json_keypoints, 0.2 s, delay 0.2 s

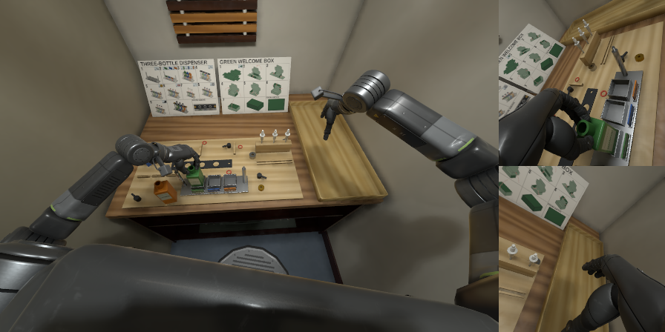R 569 -195 273, 0 0 -100, 100 -5 0, 96, tips 15 -12 123, 21 106 124, 4 106 125, -13 107 122, -28 104 102. L 389 288 150, 0 -3 -100, -84 54 -2, 22, tips 15 -27 125, 25 -63 126, 6 -63 125, -10 -43 56, -22 -42 51. Base. Camera 64 11 690, 56 8 -82, 15 -99 0
{"right": {"points": [569.3, -194.3, 393.1, 511.4, -191.5, 273.1, 627.3, -197.7, 273.1], "thumb": [15.0, -12.0, 123.1], "index": [21.1, 105.6, 124.2], "middle": [4.0, 106.3, 125.3], "ring": [-12.5, 106.7, 121.6], "little": [-28.1, 104.4, 102.2]}, "left": {"points": [389.3, 291.6, 269.5, 372.0, 299.6, 149.2, 406.9, 277.0, 149.9], "thumb": [14.8, -26.5, 124.5], "index": [24.8, -63.0, 126.2], "middle": [6.0, -63.3, 125.4], "ring": [-9.8, -43.3, 55.6], "little": [-22.0, -41.7, 51.2]}, "base": [0.0, 0.0, 0.000]}

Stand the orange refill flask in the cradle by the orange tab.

{"right": {"points": [569.4, -194.4, 393.0, 511.5, -191.4, 273.0, 627.3, -197.6, 273.1], "thumb": [14.9, -12.0, 123.1]}, "left": {"points": [389.3, 291.5, 269.5, 363.7, 304.8, 149.1, 415.2, 271.5, 150.1], "thumb": [14.7, -18.2, 124.5], "index": [23.8, -74.7, 125.2], "middle": [6.0, -74.0, 125.4], "ring": [-9.7, -40.8, 63.1], "little": [-21.1, -39.5, 57.6]}, "base": [0.0, -0.1, 0.000]}
